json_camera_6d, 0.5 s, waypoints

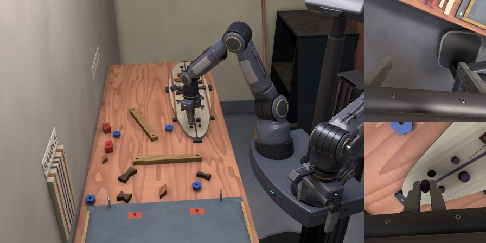R 40 -8 1868, 3 84 54, 41 -51 76, 14. L 342 229 1050, 2 84 55, -32 -51 80, 110. Base. Camera 1080, -2 -84 -54
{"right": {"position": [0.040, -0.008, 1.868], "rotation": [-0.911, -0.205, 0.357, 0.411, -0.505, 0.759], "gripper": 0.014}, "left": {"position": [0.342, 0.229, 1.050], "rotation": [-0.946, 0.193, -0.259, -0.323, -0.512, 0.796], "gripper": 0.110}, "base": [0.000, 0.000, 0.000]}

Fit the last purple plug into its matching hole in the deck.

{"right": {"position": [0.040, -0.003, 1.890], "rotation": [-0.911, -0.211, 0.354, 0.412, -0.502, 0.760], "gripper": 0.007}, "left": {"position": [0.342, 0.229, 1.050], "rotation": [-0.946, 0.194, -0.259, -0.323, -0.512, 0.796], "gripper": 0.110}, "base": [0.000, 0.000, 0.000]}
